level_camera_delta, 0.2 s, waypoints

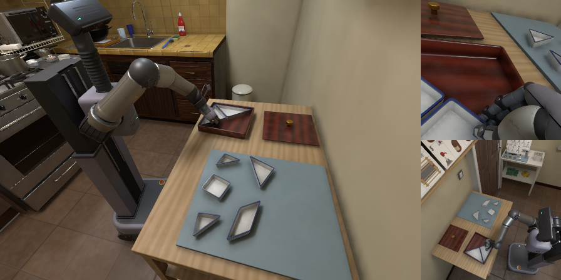R 6 554 779, 36 88 32, 49 12 -87, 0, tips 14 34 105, 19 46 106, 5 45 105, -9 37 47. Base. Camera 577, -3 66 75, 100 5 0

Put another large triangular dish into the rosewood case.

R500499501501500500501t502514495i499493498m499494497r500499500 B500500500
